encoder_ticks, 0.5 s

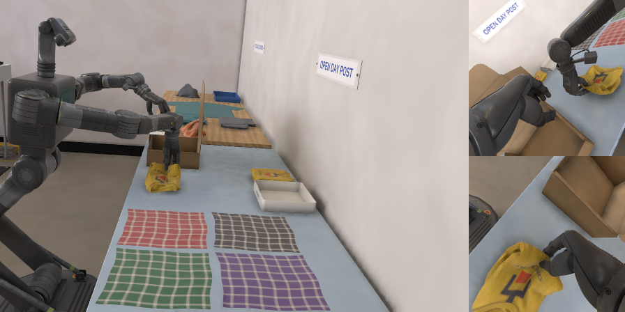R joints 83 -15 -89 45 85 -78 -31, 483 138 54, 0 -46 -89, -1 89 -46, 1, tips 16 37 125, 23 54 126, 9 52 127, -12 47 122, -28 49 109. L joints 74 88 -61 128 84 -48 15, 424 286 242, 22 -13 -97, -84 47 -26, 30, tips 15 -24 124, 21 -69 125, 4 -69 125, -13 -70 122, -27 -72 110. Torso joints 278. Base. Camera 564 -1726 674, 11 95 -28, 99 -9 10
2988,1879,1041,2564,3015,1164,1699,1,16,37,125,23,54,126,9,52,127,-12,47,122,-28,49,109,2893,3044,1357,3501,3007,1503,2218,30,15,-24,124,21,-69,125,4,-69,125,-13,-70,122,-27,-72,110,278,0,0,2048

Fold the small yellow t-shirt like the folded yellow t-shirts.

2970,1789,1032,2421,3004,1169,1649,0,21,78,102,19,31,114,5,38,119,-12,48,121,-28,50,109,2894,3043,1357,3501,3006,1502,2220,30,15,-24,124,21,-69,125,4,-69,125,-13,-70,122,-27,-72,110,278,0,0,2048
